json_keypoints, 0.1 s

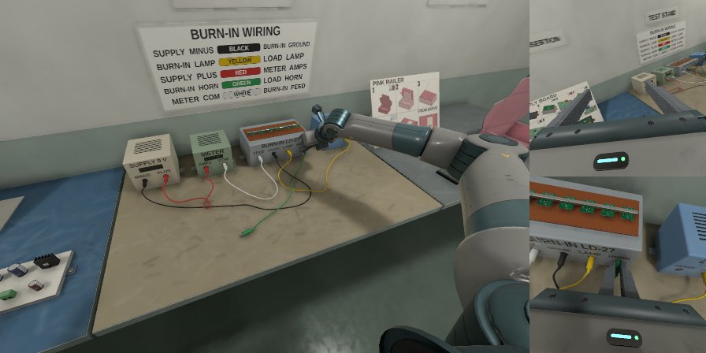R 774 -466 55, 67 -2 -75, -3 -100 0, 12. L 443 519 328, 91 -40 -7, -41 -90 -11, 128. Base. Head -22 40. Camera 133 -32 541, 71 -28 -65, -37 -93 0
{"right": {"points": [694.5, -463.0, 144.5, 774.9, -449.9, 54.9, 773.9, -481.6, 55.0]}, "left": {"points": [333.3, 567.2, 336.2, 412.3, 451.7, 319.0, 473.0, 585.6, 336.0]}, "base": [0.0, 0.0, 0.000], "head": [-0.381, 0.701]}

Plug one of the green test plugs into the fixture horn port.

{"right": {"points": [692.6, -462.9, 146.0, 773.3, -440.5, 56.8, 771.8, -489.2, 56.5]}, "left": {"points": [333.1, 567.7, 335.7, 412.1, 452.2, 318.8, 472.9, 586.1, 335.7]}, "base": [-0.2, 0.0, 0.000]}
